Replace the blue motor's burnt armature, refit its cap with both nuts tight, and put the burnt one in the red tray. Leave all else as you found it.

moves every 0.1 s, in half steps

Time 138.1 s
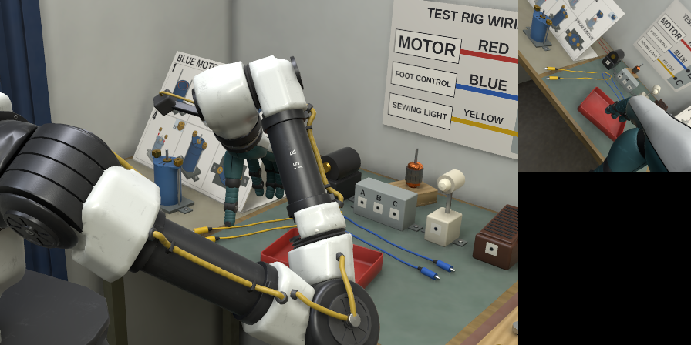C522 R498603479500600500544500590096t515488623i521606624m504606625r487607622l472604602e519608410

R496496500
B500504505
B501515517
B501531533
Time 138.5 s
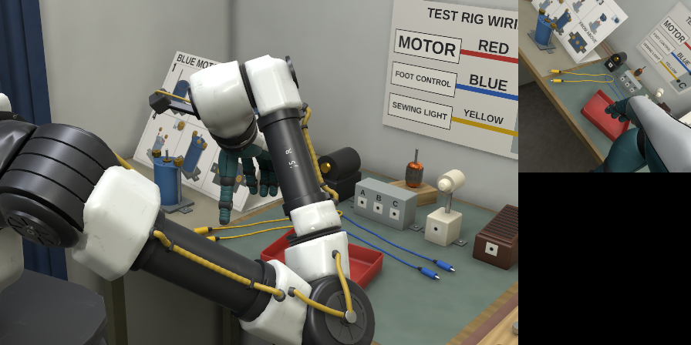C522 R494603483499600500541500591096t515488623i521606624m504606625r487607622l472604602e517609414

R488496507 B501545548
B501556559
B501561566
B501561566
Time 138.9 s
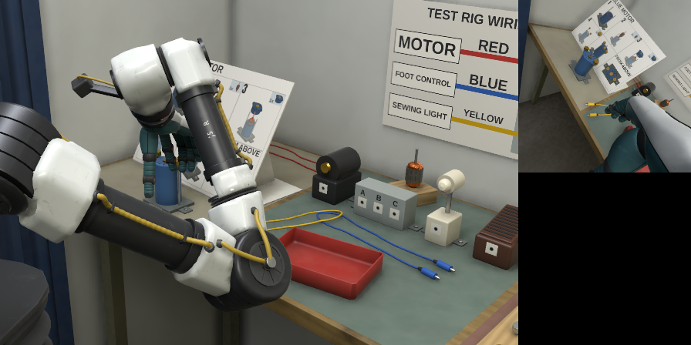C522 R458603508500600500524500597096t515488623i521606624m504606625r487607622l472604602e496609442

B501557562
B501547552
B501535539
B500521523
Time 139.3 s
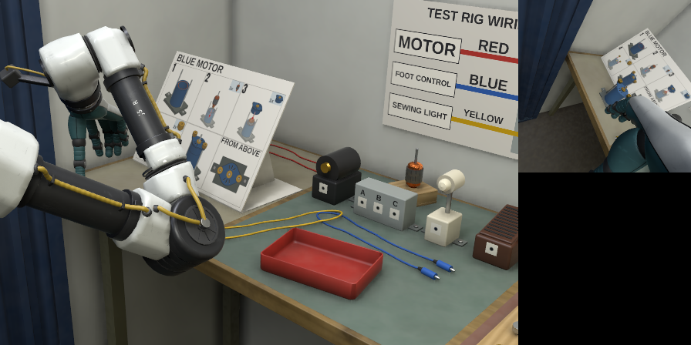C522 R429602522500600500511500599096t515488623i521606624m504606625r487607622l472604602e475608461

hold
hold
hold
hold
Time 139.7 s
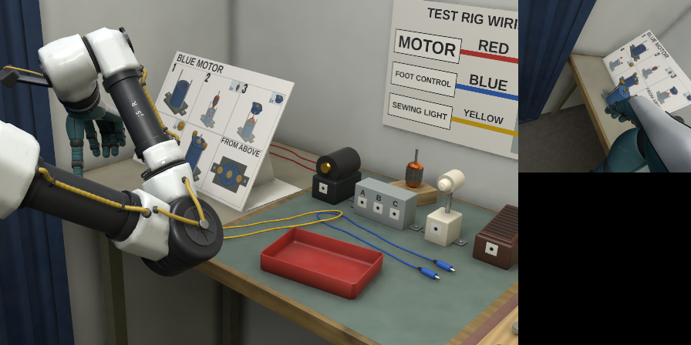C522 R430603522499600500511500599096t515488623i521606624m504606625r487607622l472604602e473608463

hold
hold
hold
hold
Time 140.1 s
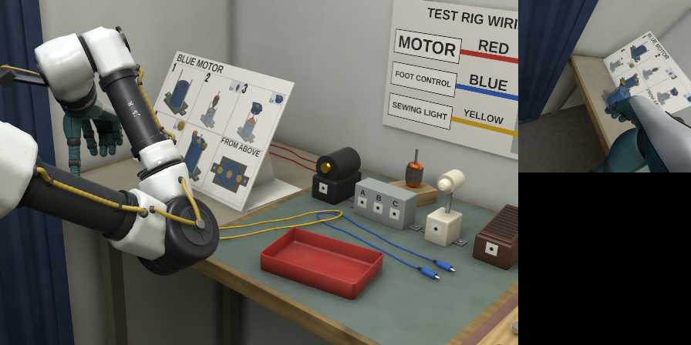C522 R428603522500600500510500599096t515488623i521606624m504606625r487607622l472604602e472608464

hold
hold
Ri501500500r500494501l500499500
Ri502500500m501500500r500467498l502482507
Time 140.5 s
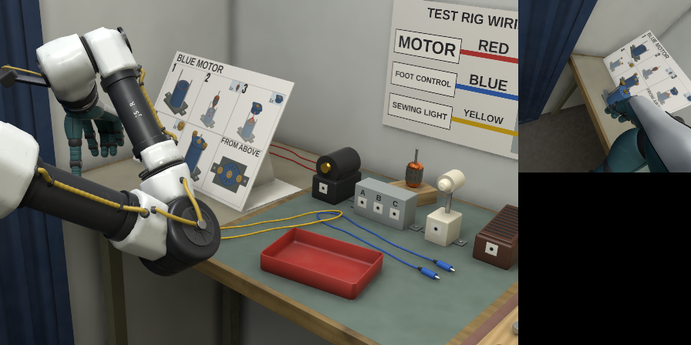C522 R429603522500600500511500599096t515488623i521606624m504606625r487606622l472604602e472608464

Rm502500500r502438474l505451500
Ri502500500m502500500r502444453l507437475
Rr503468451l505454453
Rr502492471l503482460
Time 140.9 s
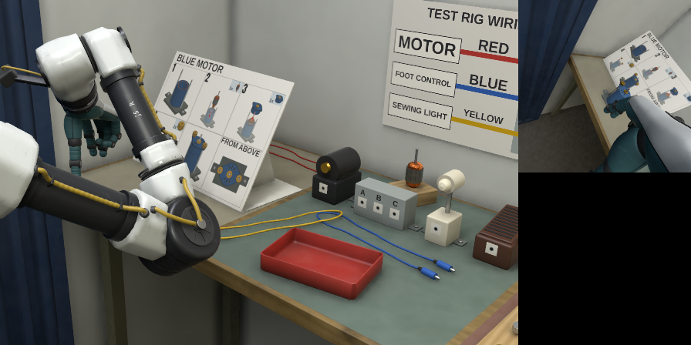C522 R429603522500600500510500599096t515488623i524605624m506606625r490540575l478537572e472608464

Rr500499490l500499479
R496496500l501500496
Rr500501496l501501496
R495496499r500500498l501500498
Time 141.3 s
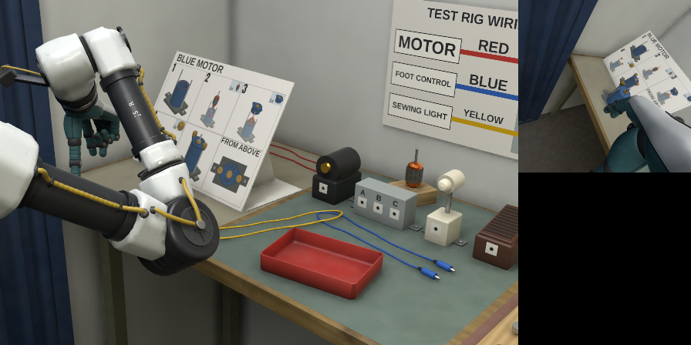C522 R429603522500600500510500599096t515488623i524605624m506606625r490540568l479538561e472608464

R495498496r500500498
R495498496499498503500r500500499l500501500
R494500494499498505500
R493502492497498507500r500500499
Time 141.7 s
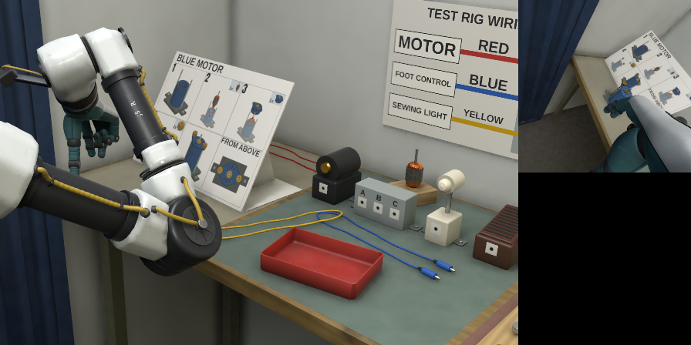C522 R428603521497600499510501600096t515488623i524605624m506606625r490540567l479539560e473608463

R489502490495500508500r500500499
R489502490496500509500
R488502488494498510500
R487502487494498513500
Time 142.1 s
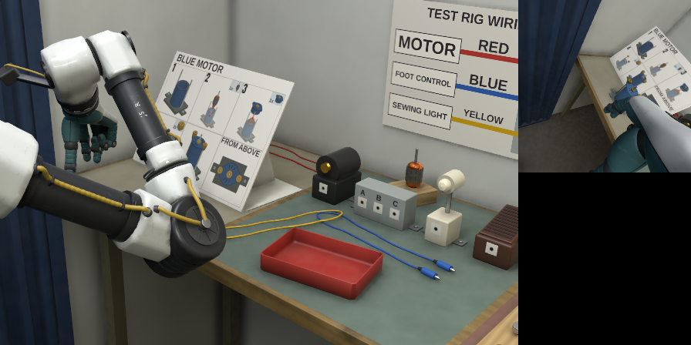C522 R426604519491600496509505600096t515488623i524605624m506606625r490540566l479539560e474607461

R485502483492498514500
R484502481491498517500
R481502479491498520500
R479500477489500521500
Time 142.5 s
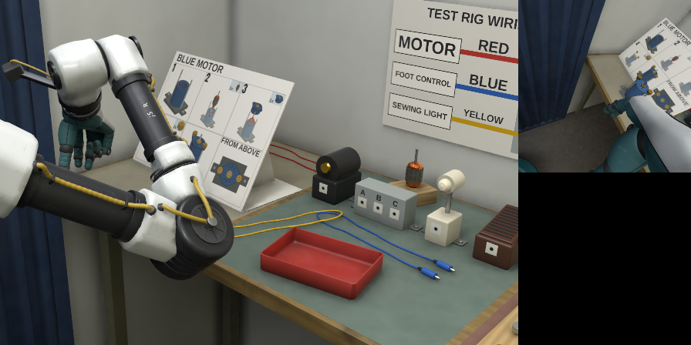C522 R424605516482598491507510599096t515488623i524605624m506606625r490540566l479539560e477605457

R478498476488502523500
R479494473487502524500
R478492471485502525500
R475488470482504529500
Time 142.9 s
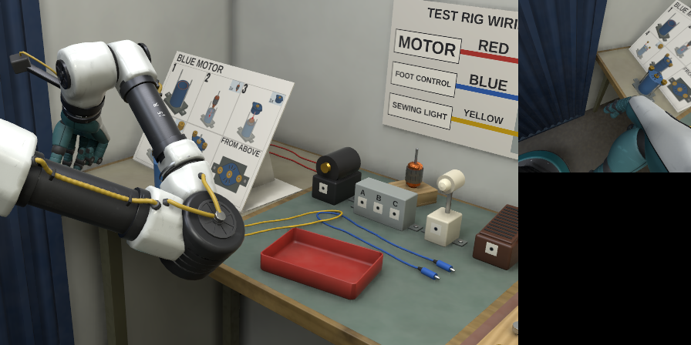C522 R419604510465592482505521598096t515488623i524605624m506606625r490540566l479539560e481601452

R473486470479506531500
R473480470478508534500
R474476471477510535500
R475470473475514536500
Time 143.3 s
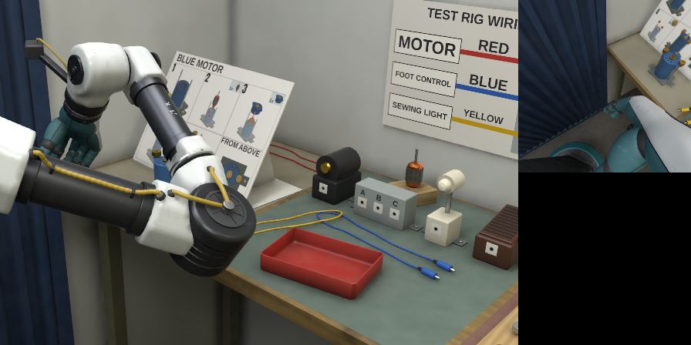C522 R414600504444578472504536593096t515488623i524605624m506606625r490540566l479539560e485596446

R474464476471516538500
R475458478468518540500
R476452484466520541500
R478446490464524540500
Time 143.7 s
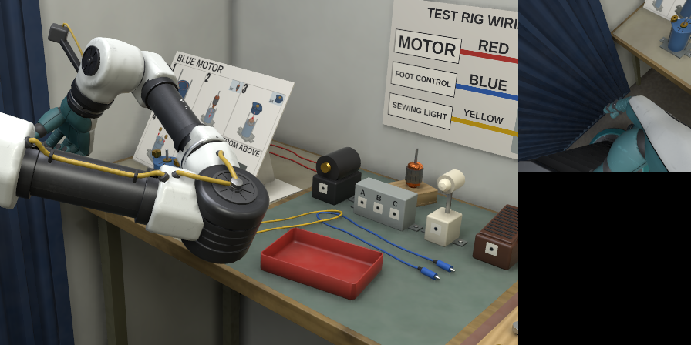C522 R410593499426558467504554584096t515488623i524605624m506606625r490540566l479539560e489587439

R478440499460526542500
R484436507458530543500e512452477
R488432519455532545500e513436476
R493430527452536545500e514420473
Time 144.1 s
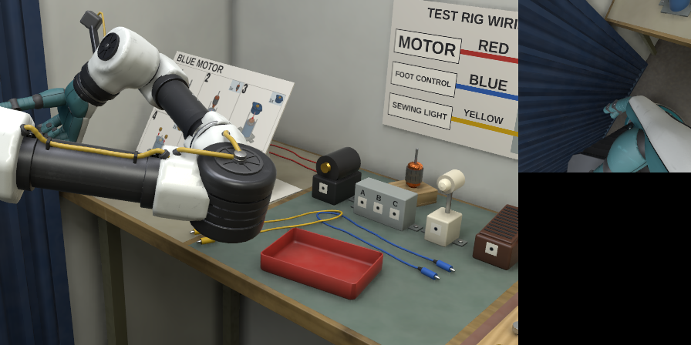C522 R407579501406521473499577564096t515488623i524605624m506606625r490540566l479539560e492578435

R497430539450540546500
R503432552449542544500
R510434564447546543500
R519440575444548543500
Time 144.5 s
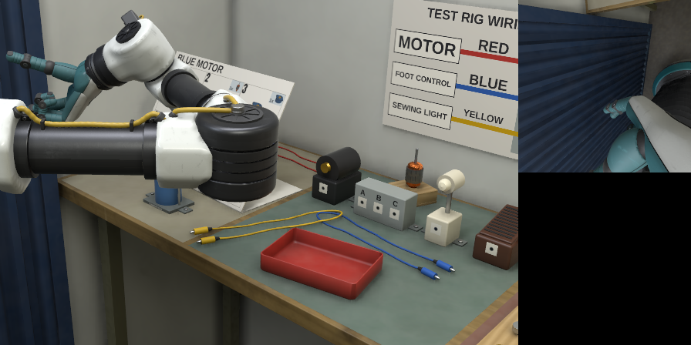C522 R408565511401488500489593536096t515488623i524605624m506606625r490540566l479539560e493563432

R526444582443552545500
R535454591441554545500
R544462597441556545500
R554470605442560544500
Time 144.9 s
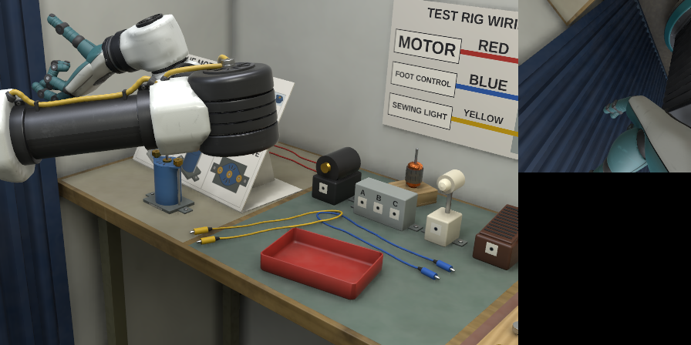C522 R415557527412470536472596509096t515488623i524605624m506606625r490540566l479539560e492551433

R564476608444564547500
R576480608449570551500
R591482602456574554500
R602486588464574556500
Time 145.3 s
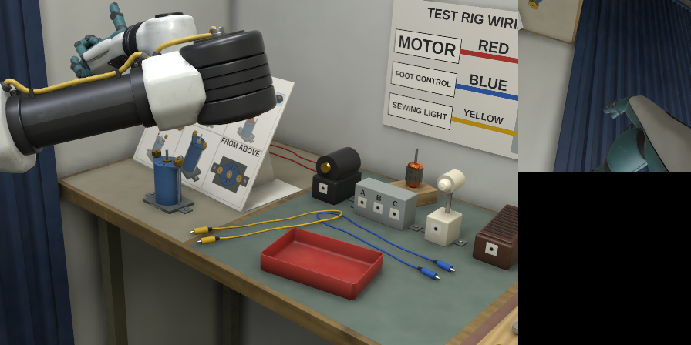C522 R434553552455468583439580498096t515488623i524605624m506606625r490540566l479539560e491542435

R608492568470574555500
R610504551470572555500
R607518534470568555500
R601536521467564554500
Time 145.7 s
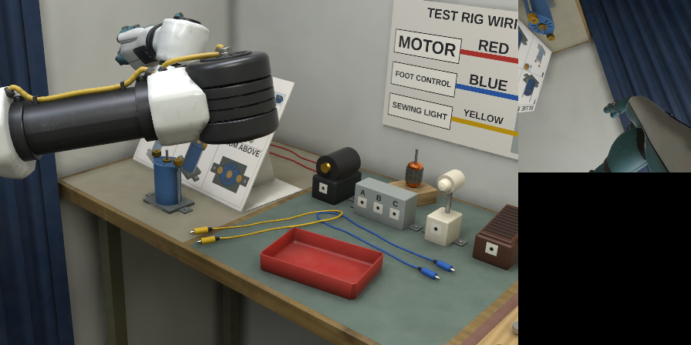C522 R457556562507480598418555517096t515488623i524605624m506606625r490540566l479539560e492548434

R591554509463562552500
R581572496458558551500
R566588482454552551500
R549598469451550550500
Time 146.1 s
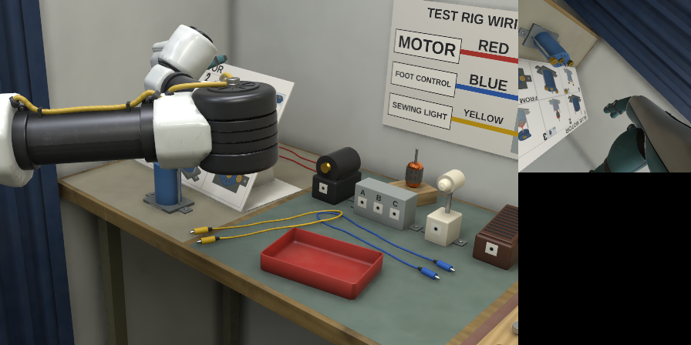C522 R474572560543516589413533536096t515488623i524605624m506606625r490540566l479539560e493556432

R533604457449546547500
R524602451448544545500
R519590449452542545500
R528568458463548543500e492580507
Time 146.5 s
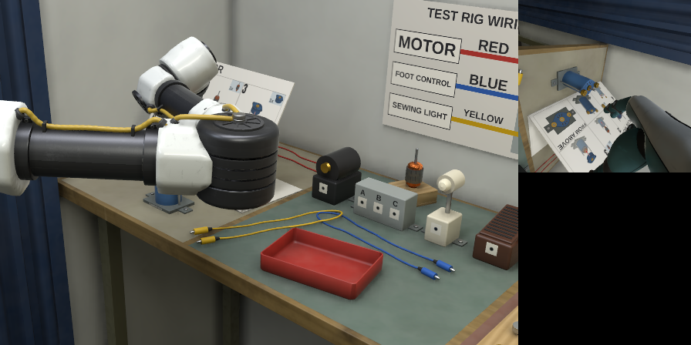C522 R480593550554556563417522552096t515488623i524605624m506606625r490540566l479539560e493566432

R546536475480554540500e489602516
R563510497497558534500
R569494510508560530500
R565494515512560528500
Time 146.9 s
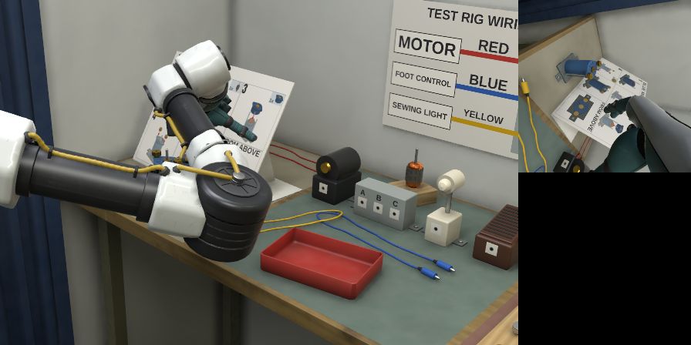C522 R492597548558571540439506579096t515488623i524605624m506606625r490540566l479539560e490585436

R556496516511558531500
R545502517511558533500
R534508517511556533500
R520512518508554533500
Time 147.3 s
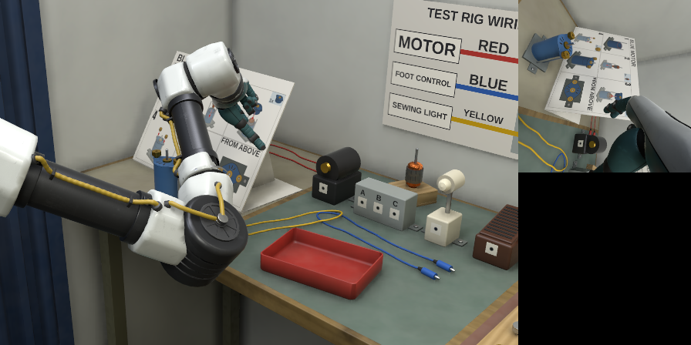C522 R500599551553581524472490595096t515488623i524605624m506606625r490540566l479539560e482601448

R509514518506552534500
R496516521504550535500
R486516523504548535500
R473516525504544535500
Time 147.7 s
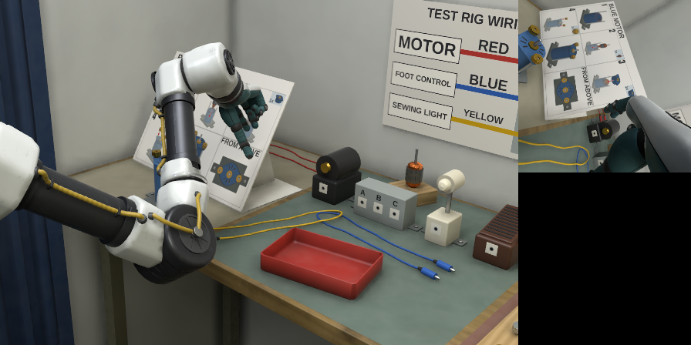C522 R499602554540591513503485599096t515488623i524605624m506606625r490540566l479539560e471611463

R463512527502542534500
R453510526499540533500
R446504527498538532500
R439502527497536530500
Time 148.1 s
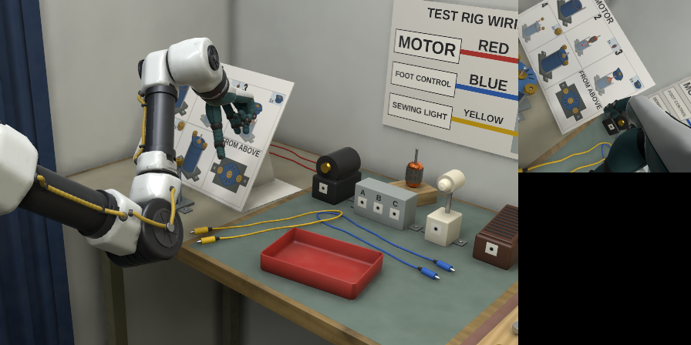C522 R491605559521598505532488594096t515488623i524605624m506606625r490540566l479539560e457614478

R434496526497534530500
R431494525496534528500
R433490524496534525500
R435488524494536522500
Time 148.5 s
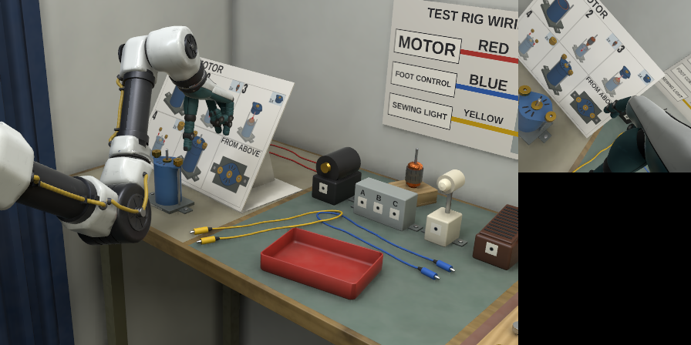C522 R476605565501600500556500583096t515488623i524605624m506606625r490540566l479539560e444612490

R442486523494538517500
R451488522495540515500
R461490521496542509500
R471490517496540505500
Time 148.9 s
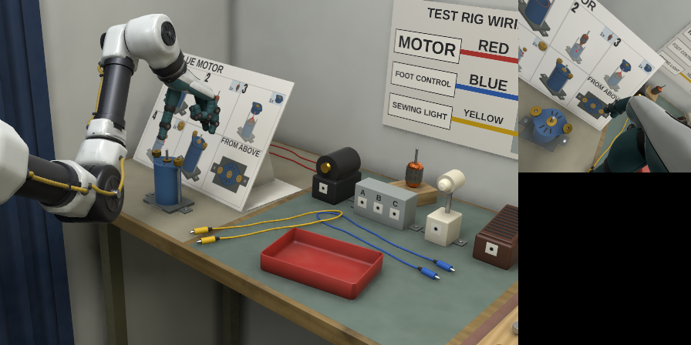C522 R467603569491600497576508565096t515488623i524605624m506606625r490540566l479539560e433608499

R476490514498538501500
R479490512499536498500
R481490511498532497500
R480488510498528497500
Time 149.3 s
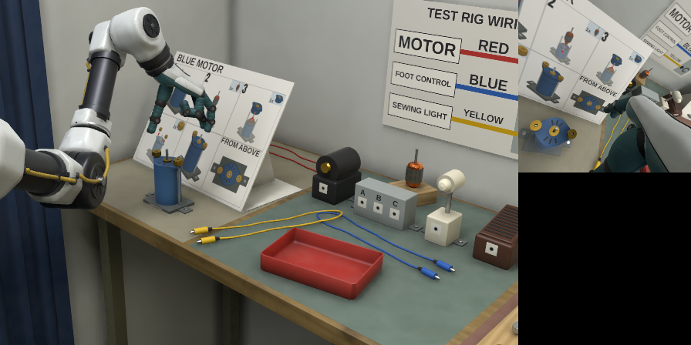C522 R464602572491600498588509546096t515488623i524605624m506606625r490540566l479539560e425603504

R480488510500526496500
R482488509500524493500
R484486507500522493500
R484486505499518494500
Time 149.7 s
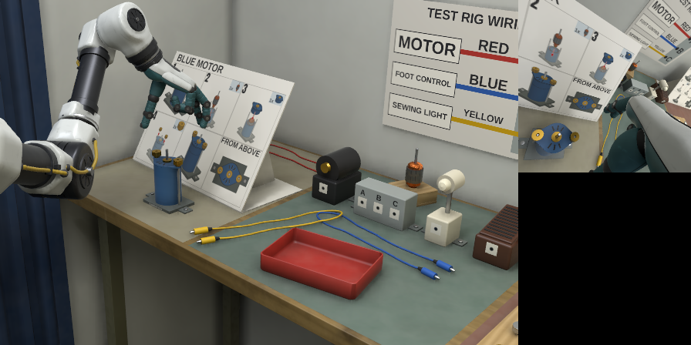C522 R461601574494600499594506533096t515488623i524605624m506606625r490540566l479539560e420600506

R483486503500516496500
R485488502501514495500
R488490503501512495500
R489490502501510495500
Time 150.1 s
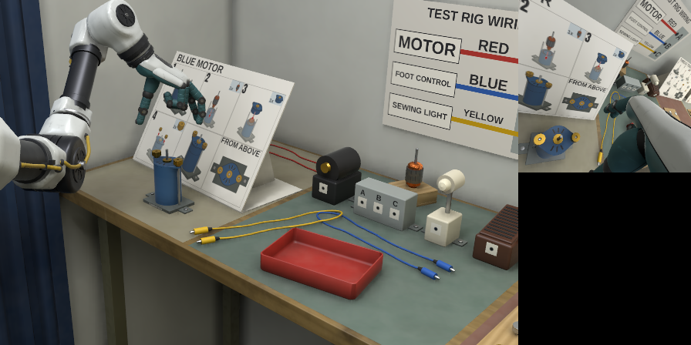C522 R459599575498600500597502523096t515488623i524605624m506606625r490540566l479539560e417598508

R491490501500508496500
R491492501501506497500
hold
hold
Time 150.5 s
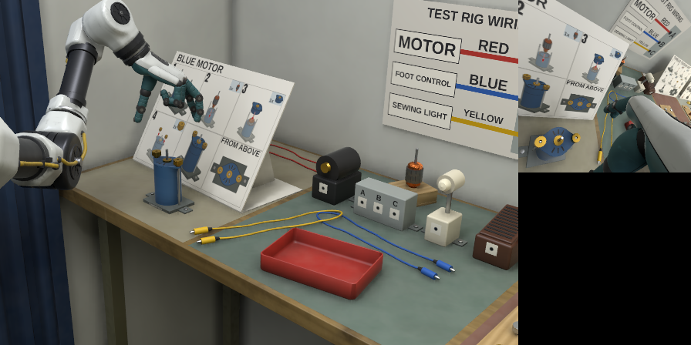C522 R458598575500600500598500519096t515488623i524605624m506606625r490540566l479539560e415597509

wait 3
R496494498
R495492496
hold
hold
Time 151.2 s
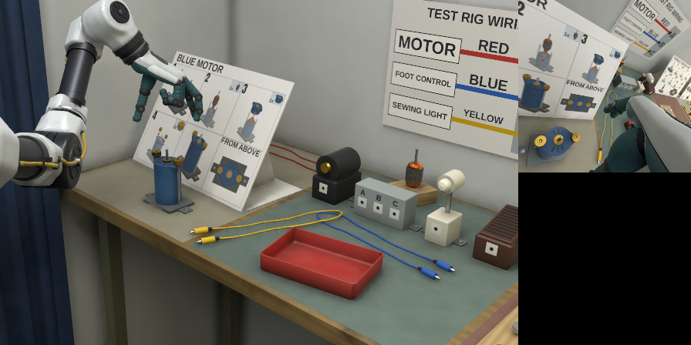C522 R457598575500600500598500519096t515488623i524605624m506606625r490540566l479539560e415597509

hold
R500504500500506500500t500508501i500489501m500492500
R501510502500512500500t500512501i500485501m500488500
R502516503500516500500t500512501i500486500m500488500
R502516503500516500500t500512500i500489500m500488500
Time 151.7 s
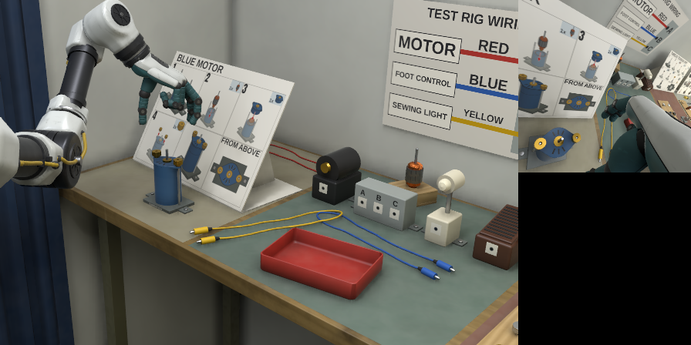C522 R458600575499600500599501513079t515499624i524591625m506596625r490540566l479539560e415596509

R502516503499516498500t500512500i500488500m500488500
R504514502501516497500t500513500i500487500m500488500
R502514503502516499500t500512500i500488500m500488500
R502516503500516500500t500511500i500488500m500488500
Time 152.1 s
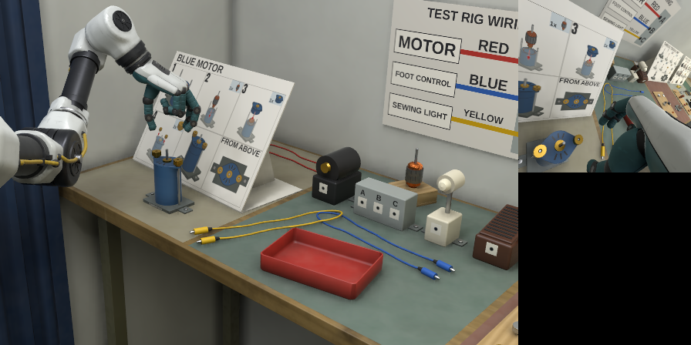C522 R459603576500600500600500503051t515513624i524577625m506581625r490540566l479539560e415596509

R502516503500516500500t500510500i500495500m500488500
R504516502500516500500t500509500i500495500m500495500
R502516503500516500500t500503500m500495500
R502516503500516500500t500503500m500497500
